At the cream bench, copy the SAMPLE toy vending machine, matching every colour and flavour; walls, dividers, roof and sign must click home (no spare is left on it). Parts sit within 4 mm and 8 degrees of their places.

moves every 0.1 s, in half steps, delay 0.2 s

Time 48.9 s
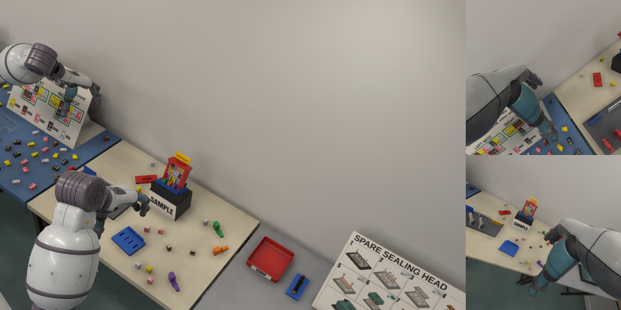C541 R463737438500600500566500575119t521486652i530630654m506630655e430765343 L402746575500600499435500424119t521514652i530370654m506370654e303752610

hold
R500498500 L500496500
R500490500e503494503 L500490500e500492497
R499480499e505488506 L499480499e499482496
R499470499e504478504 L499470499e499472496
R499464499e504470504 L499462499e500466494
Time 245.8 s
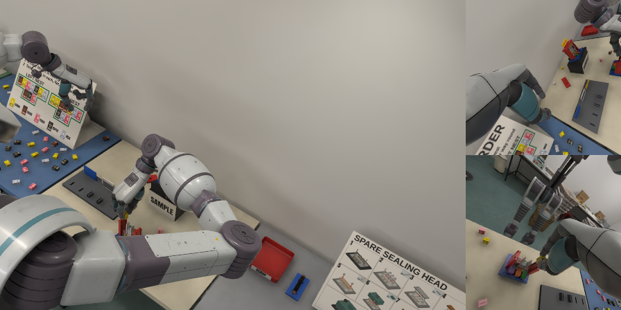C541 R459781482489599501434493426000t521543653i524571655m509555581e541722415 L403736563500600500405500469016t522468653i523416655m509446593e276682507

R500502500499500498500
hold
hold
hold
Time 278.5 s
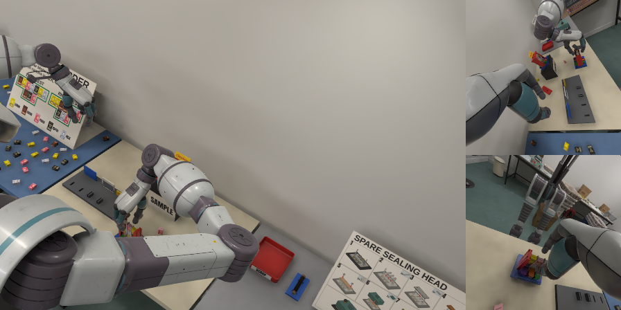C541 R463787480497600495429494430016t522532653i523584655m509554592e542724413 L406754559504600498407504537012t522465653i523420654m509446593e287691515

R577428489502542499500e552454424 L516570484496580501500e592536544
R599430486500554500500e556454401 L516568484496580501500e599536542
R609432486500560500500e553456389 L516570484496580501500e602538537
R614434486502562499500e548456385 L514570485497580502500e605536533
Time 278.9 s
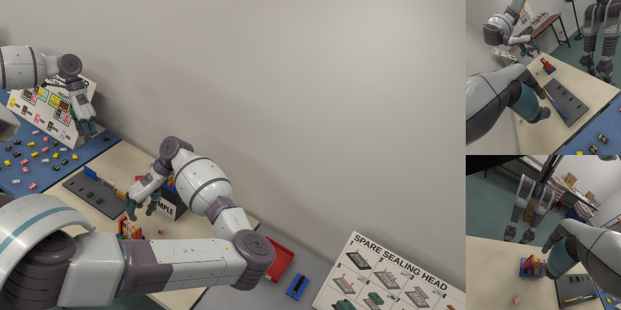C541 R478772478497600497412496453016t522532653i523584655m509554592e552715398 L409768555504600494443507582012t522465653i523420654m509446593e305699523

R612432487502562499500e539454387 L514568485498580504500e606532527
R612434487502562499500e530454390 L513568487499578506500e602530522
R612432487502562499500e523452395 L514566488499574506500e596526517
R611434485502562499500e516454399 L510558490499560506500
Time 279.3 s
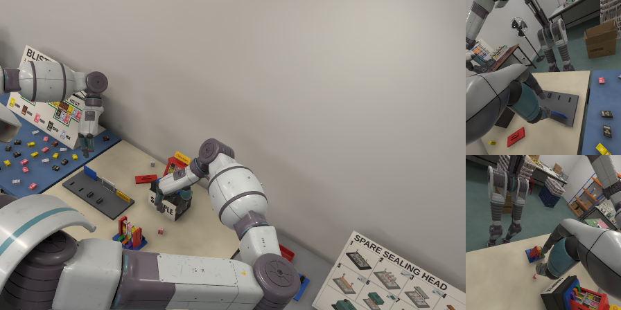C541 R502758476497600499400497497016t522532653i523584655m509554592e560705375 L412783552499600490497510599012t522465653i523420654m509446593e325706529

R611434485502562499500e511456406 L507548493499544506500
R612432487501562497500e507456413 L505532497501526504500
R609434486501562497500e503458423 L501522497502512503500
R600442488501556497500e500464432 L498508501503504501500
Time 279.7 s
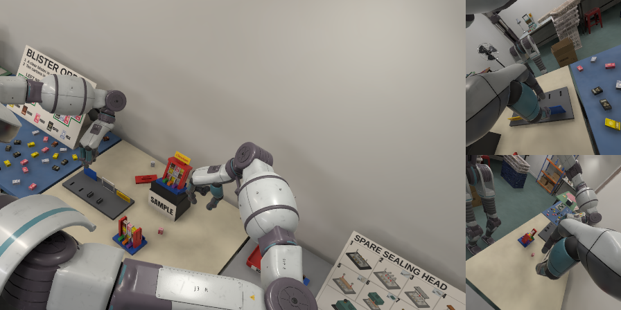C541 R526744473498600500409499542016t522532653i523584655m509554592e563695355 L414794550494599489530512595012t522465653i523420654m509446593e338710530

R587454489501548497500e497472446 L498502501
R562474495501536497500
R539490497500522500500
R519502499500510500500
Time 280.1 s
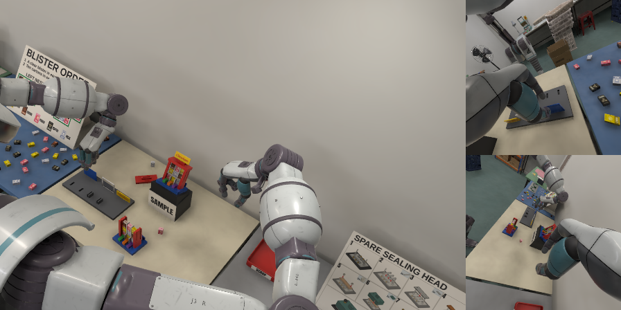C541 R544734471500600500430500571016t522532653i523584655m509554592e563689344 L414795550494599491532511594012t522465653i523420654m509446593e339710530

R507504500
hold
R497502499
hold
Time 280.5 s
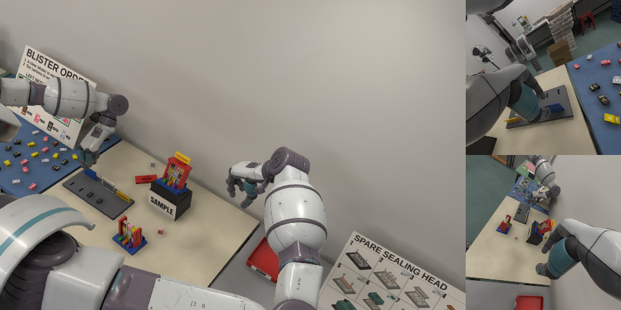C541 R546734471500600500433500574016t522532653i523584655m509554592e563689343 L414795550494599491531511594012t522465653i523420654m509446593e339711530

hold
L500504500498500501500t500498500
L498508501t500495500i500503501
R500500500 L498516501
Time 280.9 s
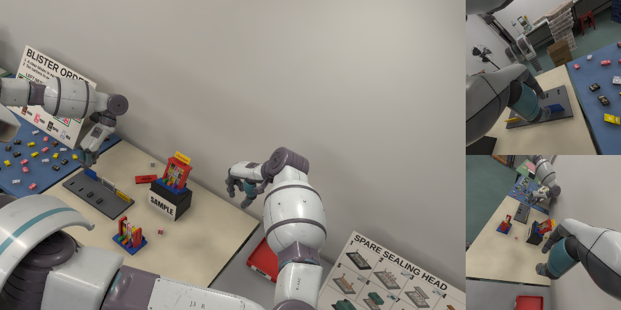C541 R546734471500600500433500574016t522532653i523584655m509554592e563689343 L413795550493599490531511594012t522465653i523420654m509446593e339711530

L498522501497500499500t499495500i500504500
L500524500t500496500i501506500
L500522500t500496500i501506500
Lt500496500i501506500
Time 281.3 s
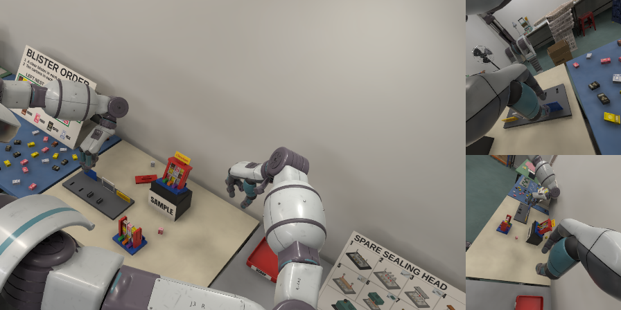C541 R546734471500600500433500574016t522532653i523584655m509554592e563689343 L413799550493599489531513594004t521459653i524424655m509446593e340713530

L500504500t500496500i501506500
Lt500496500i501506500
Lt500496500i501506500
Lt500495500
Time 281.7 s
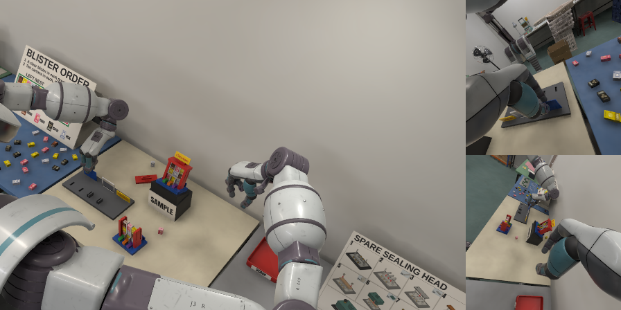C541 R546734471500600500433500574016t522532653i523584655m509554592e563689343 L413801550493599489531513594000t522454653i525431656m509446593e341714530

Lt500497499i500505499
Lt501491496i501511496m500500497
Lt502485494i503518493m500501496
Lt502482493i503516493
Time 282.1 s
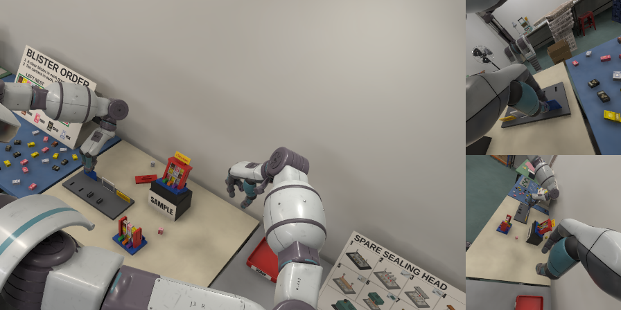C541 R546734471500600500433500574016t522532653i523584655m509554592e563689343 L413801550493599489531513594000t521453653i525435655m509446592e341714530

Lt502479493i502513495m500500496
Lt502481494i502512495m500500496
Lm500500496
Lt502481493m500500496
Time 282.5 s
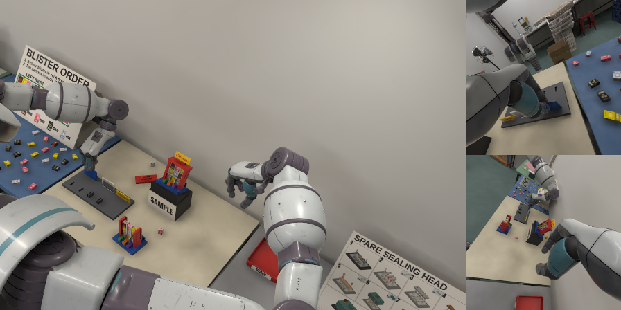C541 R546734471500600500433500574016t522532653i523584655m509554592e563689343 L413801550493599489531513594000t521455653i526438654m509446587e341714530

hold
Lm500500496
hold
L500496500m500499497
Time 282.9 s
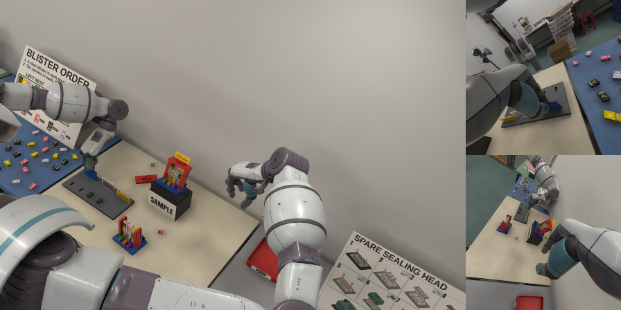C541 R546734471500600500433500574016t522532653i523584655m509554592e563689343 L413801550493599489531513594000t522455653i527438654m509446582e341714530

L500486500
L500466500
L500446500t503480493i501511495m500499499
L502428496e486466507
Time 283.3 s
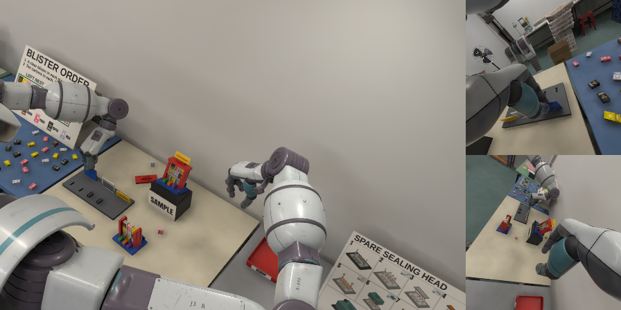C541 R546734471500600500433500574016t522532653i523584655m509554592e563689343 L413797550493599489531513594000t522455653i527438654m509445580e339713530

L508420490e489450512
L523426473501502502500e500446514
L538446450e511464512
L558466425499502503500e524488508
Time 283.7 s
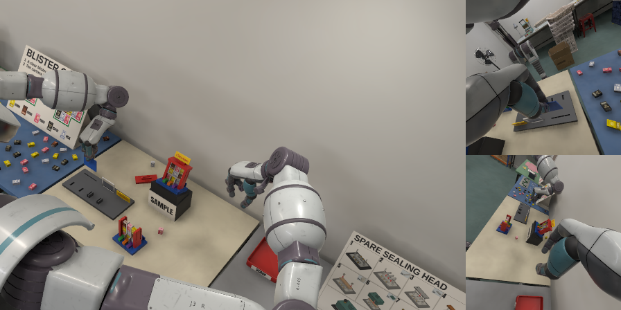C541 R546734471500600500433500574016t522532653i523584655m509554592e563689343 L415782548493599490532512594000t522455653i526438654m509444579e337703532

L571480408501504504500e538504503
L579488398502504503500e550510502
L579492396501502502500e557510502
L579494396501502502500e563512501
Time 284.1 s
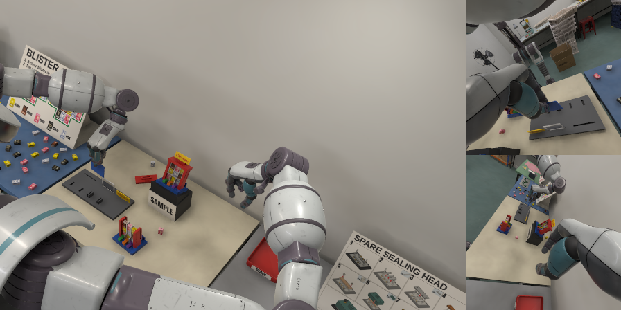C541 R546734471500600500433500574016t522532653i523584655m509554592e563689343 L429776530491599492534511593000t522455653i526438654m509444579e344702533

L580492397501504502500e571512498
L580492397501504502500e577512496
L581494395501504502500e582514493
L579494396501502502500e587514489
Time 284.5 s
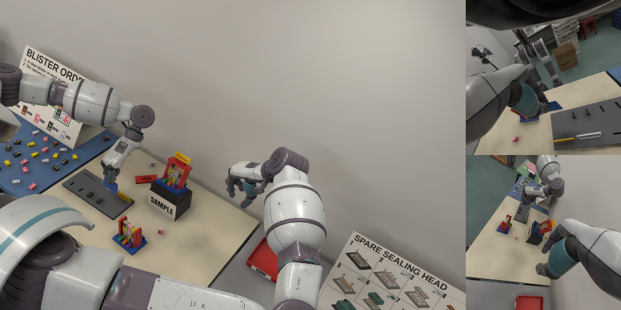C541 R546734471500600500433500574016t522532653i523584655m509554592e563689343 L446774508488599494536510593000t522455653i526438654m509444579e359704533

L577492400501502502500e588512487
L567498413501502502500e578512483
L552506431500502500500e564512483
L533508456
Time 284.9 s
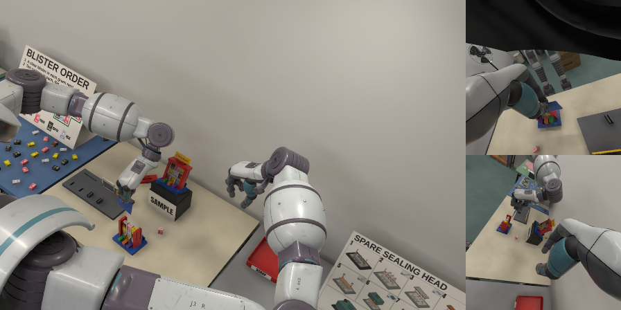C541 R546734471500600500433500574016t522532653i523584655m509554592e563689343 L462773488486599496538509592000t522455653i526438654m509444579e377707530

L516512477
L505510494500500500500
hold
hold
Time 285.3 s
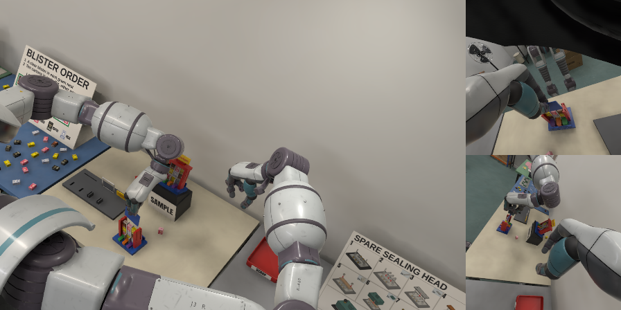C541 R546734471500600500433500574016t522532653i523584655m509554592e563689343 L467775482486599496539509592000t522455653i526438654m509444579e383708529

Lt504480493i502510496
hold
hold
hold
L499500498
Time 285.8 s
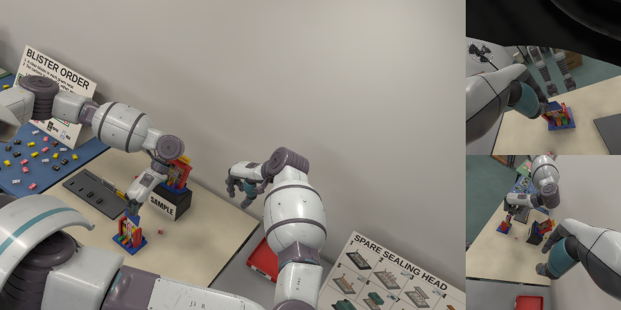C541 R546734471500600500433500574016t522532653i523584655m509554592e563689343 L467775482486599496539509592000t522455653i526438654m509444579e383708529

L501500497501498497500
L501502494504496495500
L500502493507494496500
L499502496507494496500
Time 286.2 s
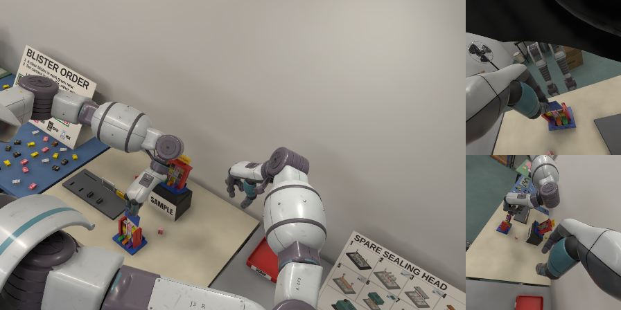C541 R546734471500600500433500574016t522532653i523584655m509554592e563689343 L467775481488599497537507592000t522455653i526438654m509444579e382708529

L499504498
L499508498
L502508499502500499500
L502506499501500497500
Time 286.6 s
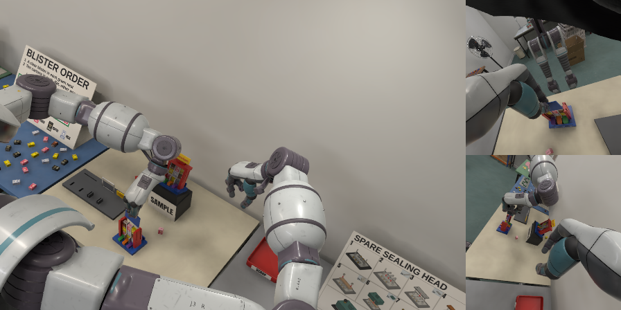C541 R546734471500600500433500574016t522532653i523584655m509554592e563689343 L467776480489599500535504594000t522455653i526438654m509444579e381709529

L500504500498500497500
L497506502497500495500
L495508503496500493500t504479493i501509496
L495508503494500492500
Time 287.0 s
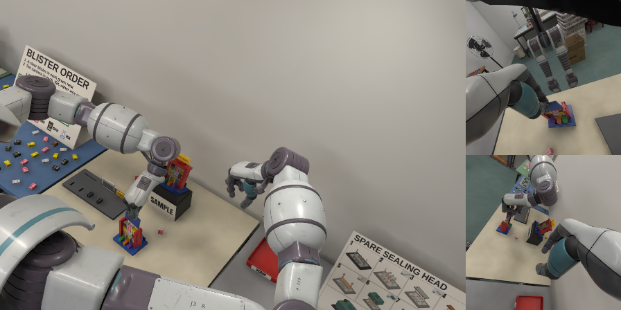C541 R546734471500600500433500574016t522532653i523584655m509554592e563689343 L467778480492600499535503594000t522455653i527438654m509444579e380709529

L500500500500500500500
L502496499501500502500
hold
hold
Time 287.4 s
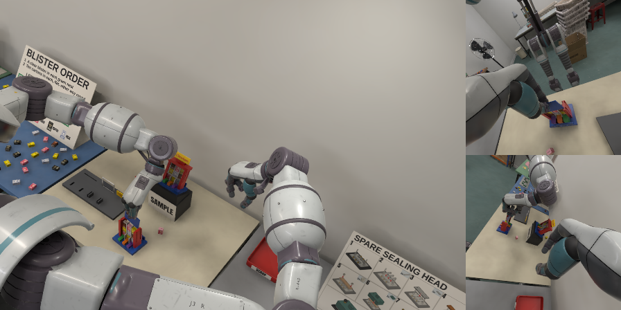C541 R546734471500600500433500574016t522532653i523584655m509554592e563689343 L467778481494600498535504594000t522455653i526438654m509444579e378710529

L500500500
hold
hold
L500498500
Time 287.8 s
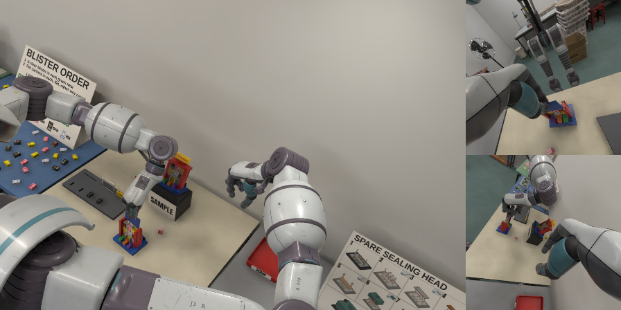C541 R546734471500600500433500574016t522532653i523584655m509554592e563689343 L467778481494600498535504594000t522455653i526438654m509444579e378710529

L500494500
L502488499502498503500
L502486499503498505500
L502490499503500505500
L502496499
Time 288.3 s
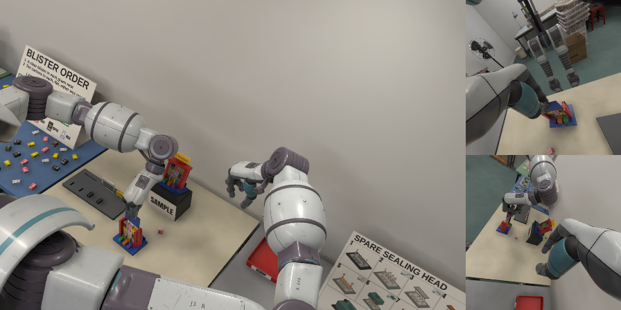C541 R546734471500600500433500574016t522532653i523584655m509554592e563689343 L467776481492600499534503594000t522455653i526438654m509444579e379709529

Lt505479492
hold
hold
hold
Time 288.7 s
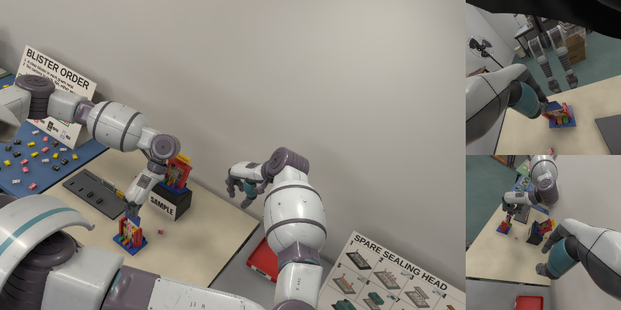C541 R546734471500600500433500574016t522532653i523584655m509554592e563689343 L467775480491600500535503594000t522454653i526438654m509444579e380709529

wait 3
L503502501
L503504501
L502506499
L502508499
L502508499
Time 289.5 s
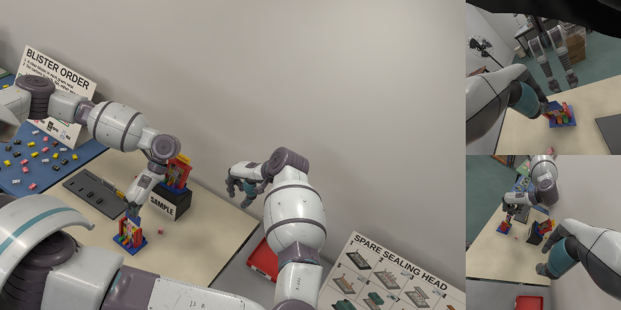C541 R546734471500600500433500574016t522532653i523584655m509554592e563689343 L467776480491600500535503594000t522455653i526438654m509444579e380709529

L500506500499502498500
L500504500
L497506502497500495500
L495508503493498493500
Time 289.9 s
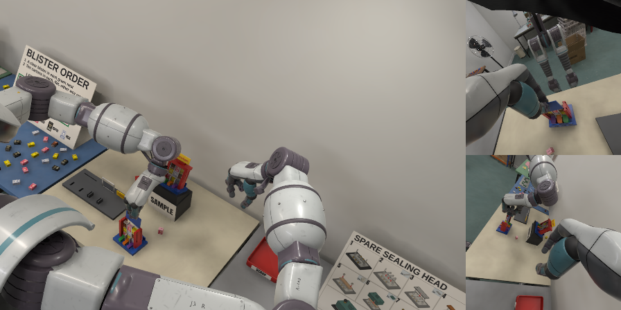C541 R546734471500600500433500574016t522532653i523584655m509554592e563689343 L468777480492600500536503593000t522455653i526438654m509444579e380710529

L493508504493500493500
L495508503496500493500
L497510502497500495500
L498512501498500497500
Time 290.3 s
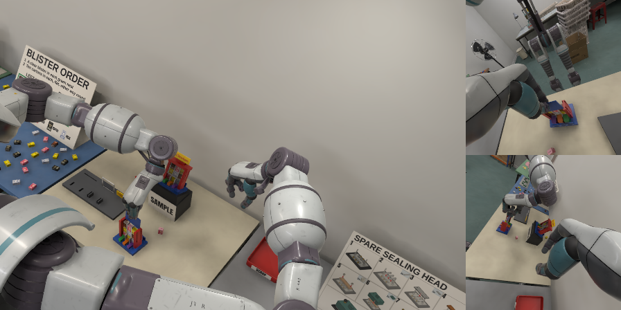C541 R546734471500600500433500574016t522532653i523584655m509554592e563689343 L467779481496600496535505593000t522455653i526438654m509444579e376712529

L500512500
L500510500
L500510500
L500510500e503498501
